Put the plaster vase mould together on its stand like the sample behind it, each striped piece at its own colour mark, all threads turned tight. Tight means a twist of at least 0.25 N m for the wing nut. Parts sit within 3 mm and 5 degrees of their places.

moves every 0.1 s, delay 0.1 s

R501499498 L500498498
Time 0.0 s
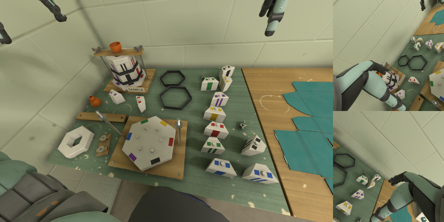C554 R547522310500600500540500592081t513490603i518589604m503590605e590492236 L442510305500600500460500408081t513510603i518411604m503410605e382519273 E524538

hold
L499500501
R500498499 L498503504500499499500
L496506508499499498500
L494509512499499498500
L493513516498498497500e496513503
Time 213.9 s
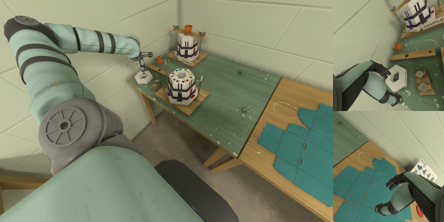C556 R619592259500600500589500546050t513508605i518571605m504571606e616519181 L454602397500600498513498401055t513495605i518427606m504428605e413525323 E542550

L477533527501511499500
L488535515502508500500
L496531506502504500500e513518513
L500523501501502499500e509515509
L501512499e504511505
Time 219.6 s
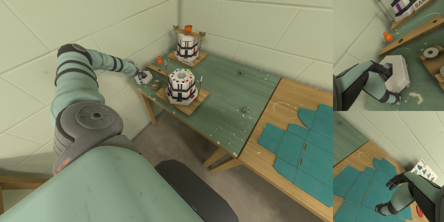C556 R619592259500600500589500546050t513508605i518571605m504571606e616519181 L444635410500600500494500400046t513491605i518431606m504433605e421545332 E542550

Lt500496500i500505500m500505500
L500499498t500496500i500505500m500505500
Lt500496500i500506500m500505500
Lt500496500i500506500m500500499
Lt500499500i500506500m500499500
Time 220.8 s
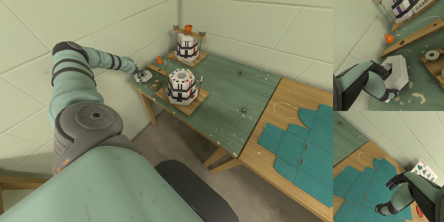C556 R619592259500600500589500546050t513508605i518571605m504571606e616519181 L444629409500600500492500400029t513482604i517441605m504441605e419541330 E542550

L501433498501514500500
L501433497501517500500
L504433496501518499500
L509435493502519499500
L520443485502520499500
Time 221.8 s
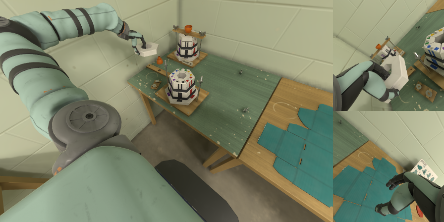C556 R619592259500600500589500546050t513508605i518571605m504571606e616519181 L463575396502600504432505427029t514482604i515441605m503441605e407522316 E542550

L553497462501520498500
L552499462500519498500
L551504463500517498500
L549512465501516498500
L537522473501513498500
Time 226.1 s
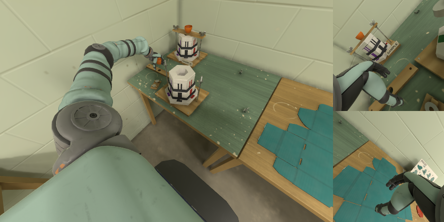C556 R619592259500600500589500546050t513508605i518571605m504571606e616519181 L478618420501600500433501426063t512499605i517423606m503423606e436549339 E542550

L500520499501497501500
L500510499
hold
L500498498500500500500
hold
hold
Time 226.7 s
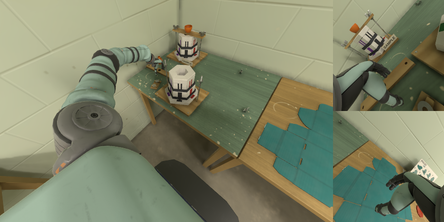C556 R619592259500600500589500546050t513508605i518571605m504571606e616519181 L478626420500600500435500424063t512499605i517423606m503423606e439554339 E542550

B501501500
B505508499
B513520498
B519531498
B521534497
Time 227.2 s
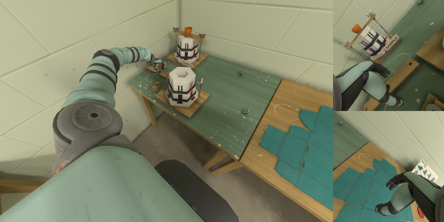C555 R619593260499600501589500546050t513508605i518571605m504571606e616519182 L478625422500600501435501424063t512499605i517423606m503423606e439555341 E542550

B518529498
B510516499
hold
hold
hold
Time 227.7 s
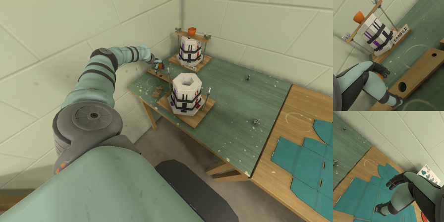C556 R619592257500600500589500546050t513508605i518571605m504571606e616519178 L478626419501600500435500424063t512499605i517423606m503423606e439553337 E542550

hold
hold
hold
hold
hold
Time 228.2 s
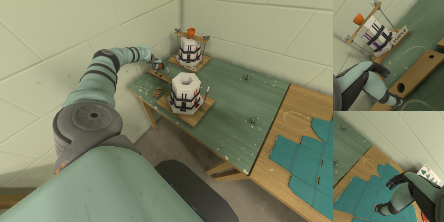C556 R619592259500600500589500546050t513508605i518571605m504571606e616519180 L478627420500600500435500424063t512499605i517423606m503423606e440555338 E542550

hold
L500498497
L500506499
L500513499
L500514497
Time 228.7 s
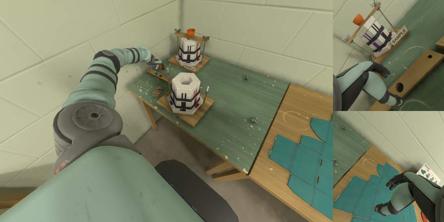C556 R619592259500600500589500546050t513508605i518571605m504571606e616519181 L478628420500600500435500424063t512499605i517423606m503423606e440555340 E542550

L500509497
L500504497
hold
hold
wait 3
L500497499
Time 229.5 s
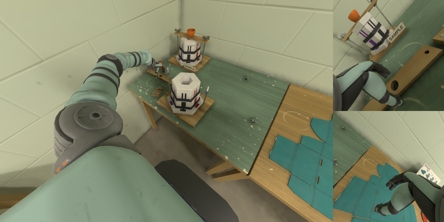C556 R619592259500600500589500546050t513508605i518571605m504571606e616519181 L478633420500600500435500424063t512499605i517423606m503423606e441559339 E542550

hold
hold
hold
L500502499t501496500i500503500m500505500
L500506499
L500507499t500496500i500503500
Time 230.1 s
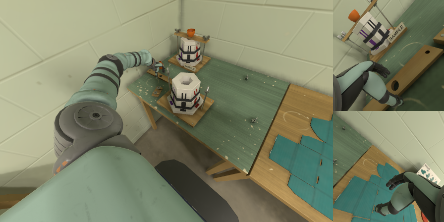C556 R619592259500600500589500546050t513508605i518571605m504571606e616519181 L478633420500600500435500424061t512498605i517424606m503424606e442560339 E542550

L500506499t500496500i500503500m500505500
Lt500496500i500504500m500505500
L500499498t500496500m500506500
Lt500496500i500504500m500506500
Lt500496500i500504500m500506500
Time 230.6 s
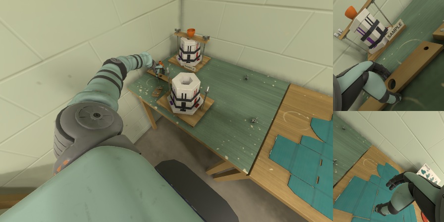C556 R619592259500600500589500546050t513508605i518571605m504571606e616519181 L478636420500600500435500424048t513492605i517429606m503433606e443563339 E542550

Lt500496500i500504500m500506500
Lt500501500i500505500m500501499
Li500505500
Li500506500
Li500503500
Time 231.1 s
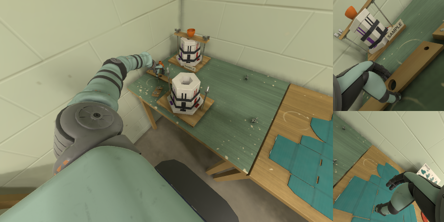C556 R619592259500600500589500546050t513508605i518571605m504571606e616519181 L478636420500600500435500424043t513491605i517436606m503436606e443563339 E542550

L500496498t500491499i500505499m501503499
L500485498t501482498i500509498m501505499e495494500
L500470499t502476495i500513496m500507498e489483501
L500455498t502477496
L500444497t502477495i500515496m500509498
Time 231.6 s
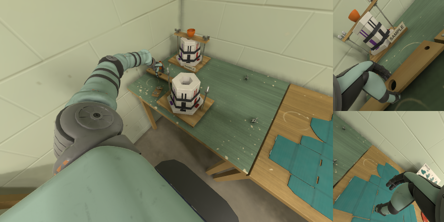C556 R619592259500600500589500546050t513508605i518571605m504571606e616519181 L478630420500600501435501424039t513489604i518438605m504437605e440559339 E542550

L500438498
L501438496499501500500
L504439491
L509442484500501500500
L516450472
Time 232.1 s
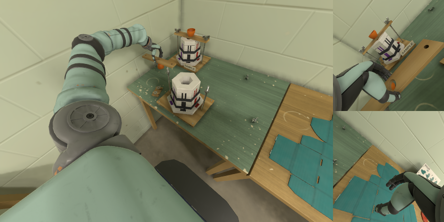C556 R619592259500600500589500546050t513508605i518571605m504571606e616519181 L479599418500600500435500424038t513489604i518438605m504438605e431540337 E542550

L522460461
L527472453499501500500e486478488
L530483449
L532488447
L532491447499501500500
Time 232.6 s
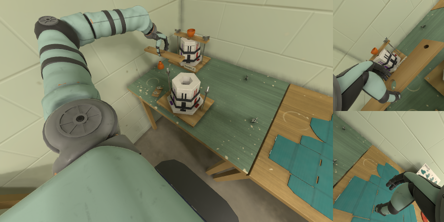C556 R619592259500600500589500546050t513508605i518571605m504571606e616519181 L491581398500600501434500425038t513489604i518438605m504438605e422527330 E542550

L531491447
L531491447499501500500
L531492447
L530495449
L527501456
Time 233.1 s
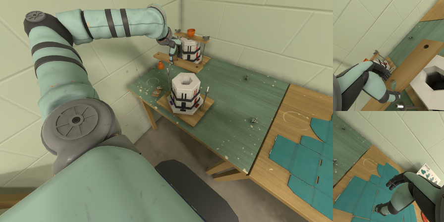C556 R619592259500600500589500546050t513508605i518571605m504571606e616519181 L507577369500600501434500425038t513489604i518438605m504438605e421525329 E542550

L521508465500501500500
L512512478
L504514490
L501509496499501499500
L500503498
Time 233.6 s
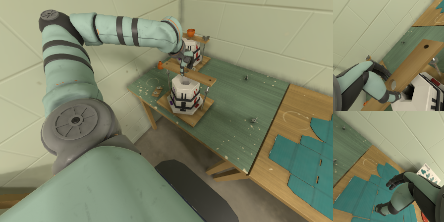C556 R619593259500600500589500546050t513508605i518571605m504571606e616519181 L517582354499600501433500426038t513489604i518438605m504438605e427526333 E542550

hold
hold
hold
L500498499502500502500
L500498500503500504500
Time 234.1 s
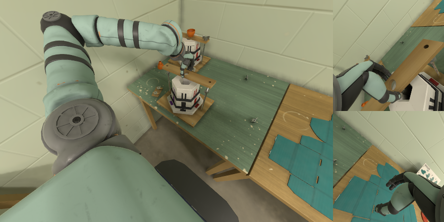C556 R619592259500600500589500546050t513508605i518571605m504571606e616519181 L517583354500600501432500426038t513489604i518438605m504438605e427526333 E542550

L500498500502500503500
L500498499501500501500
L499498499
Le502497500
hold
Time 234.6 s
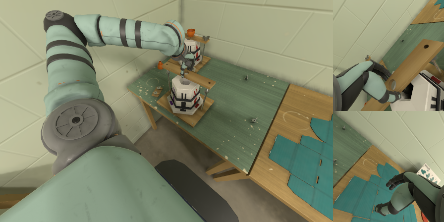C556 R619592259500600500589500546050t513508605i518571605m504571606e616519181 L517583354496600503432500426038t513489604i518438605m504438605e428526333 E542550

hold
L500499499
L500500499
hold
L499499499
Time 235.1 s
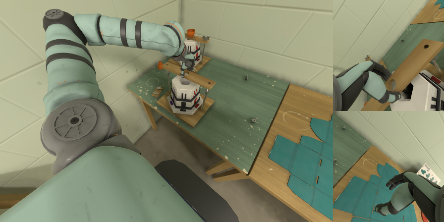C556 R619593259500600500589500546050t513508605i518571605m504571606e616519181 L517583354496600503432500426038t513489604i518438605m504438605e429526333 E542550

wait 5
L499499499
hold
hold
hold
L500499499
L500501499
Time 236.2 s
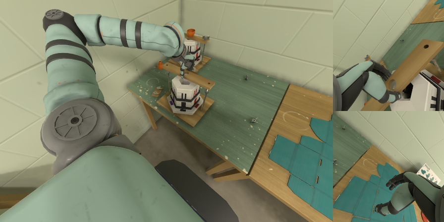C556 R619593259500600500589500546050t513508605i518571605m504571606e616519181 L517584354496600503432500426038t513489604i518438605m504438605e429526333 E542550

L499503499
L499503499
L499502499501500500500
hold
hold
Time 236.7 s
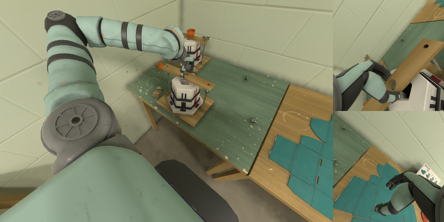C556 R619593259500600500589500546050t513508605i518571605m504571606e616519181 L517586354496600504432500426038t513489604i518438605m504437605e429526334 E542550

hold
L499502499
L499507499
L499508499
L499508499t502477496i499515497m500510497
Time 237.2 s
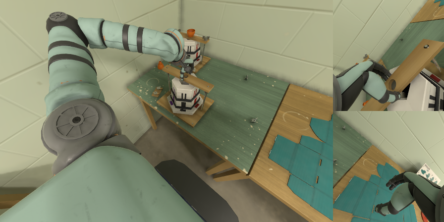C556 R619593259500600500589500546050t513508605i518571605m504571606e616519181 L517588354496600504432500426038t513489604i518438605m504437605e429527334 E542550

L499507499
L499506499
L499503499
hold
hold
Lt501488499i499508499m500505499
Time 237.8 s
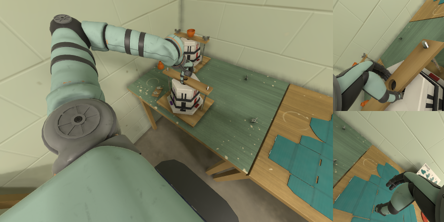C556 R619593259500600500589500546050t513508605i518571605m504571606e616519181 L517592354496600504432500426039t513490605i518438606m503437605e429529335 E542550

L499499499t500501500i500501500m500501500
L499498499i500499500m500499500
L499496499t500501500i500498500m500498500
L498486499t500501500i500498500m500498500
L496473502t500502500i500498500m500498500
L485465511500499500500t500507500i500491500m500492500
L471463521499498500500t500505500i500490500m500491500
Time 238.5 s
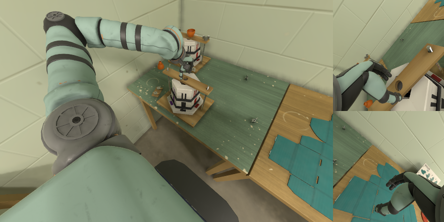C556 R619593259500600500589500546050t513508605i518571605m504571606e616519181 L515584355496600504432500426046t513492605i518434606m503434605e428527333 E542550

L459474529499498499500
L452487536499498499500
L450496538499497500500
L451502537500497500500
L454515535500498499500t500499500
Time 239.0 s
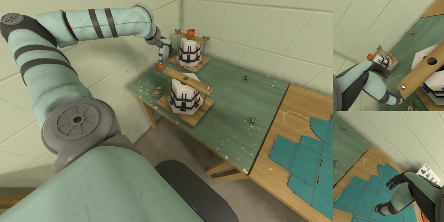C556 R619592259500600500589500546050t513508605i518571605m504571606e616519181 L492575374497600502436500423058t513497605i518425606m503426605e413523323 E542550

L460529530500498499500
L471543521500497500500
L482554512500497500500
L492559505500498500500
L498559500500498500500
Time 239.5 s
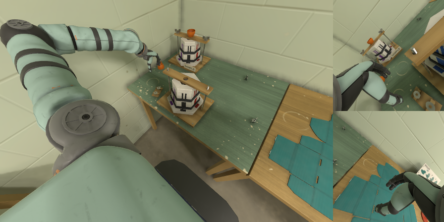C556 R619593259500600500589500546050t513508605i518571605m504571606e616519181 L475598387499600500440500420058t513496605i518425606m503426605e410526321 E542550

L501553498e516516517
L501544498500499499500e515515515
L501532498e511514511
L500522497e508512508
L499511498e506506505
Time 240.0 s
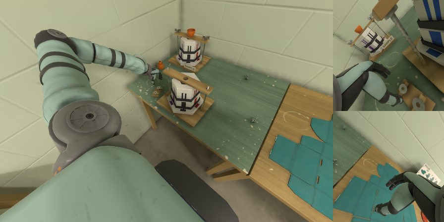C556 R619592259500600500589500546050t513508605i518571605m504571606e616519181 L475623387500600499441500419058t513496605i518425606m503426605e417533329 E542550

Le502503502
hold
hold
L501505499t500498500i500501500m500503500
L502512499t500492500i500507500m500505500
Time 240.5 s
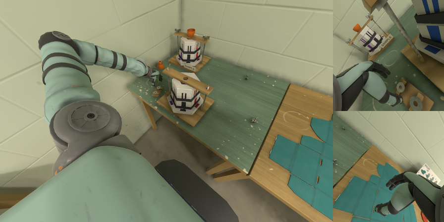C556 R619592259500600500589500546050t513508605i518571605m504571606e616519181 L475625387500600500441500419058t513496605i518425606m503426605e418535330 E542550

L502513499t500495500i500510500m500505500
L501510499t500496500i500503500m500505500
L500505499t500496500i500504500m500505500
L500501499
Lt500498500m500501500
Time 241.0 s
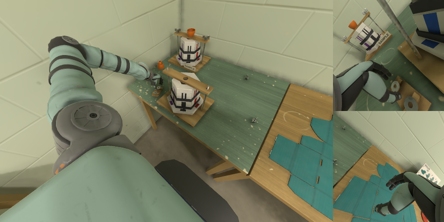C556 R619592259500600500589500546050t513508605i518571605m504571606e616519181 L476631387500600500441500419043t513489605i518433606m503434605e420539331 E542550

Lt500491499i500508499m500503499
Lt500498500i500502500m500501500
Lt500501500i500499500
Lt500499500i500502500m500502500
L500501498t500496500i500506500m500505500
